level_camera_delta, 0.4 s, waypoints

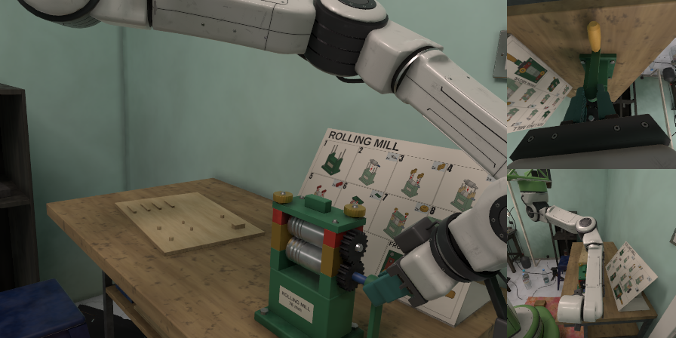R 179 263 493, -33 69 65, -75 23 -63, 23. Base. Camera 393, 1 23 97, 100 -4 0

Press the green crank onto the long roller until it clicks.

R497502507500500500477 B500500500
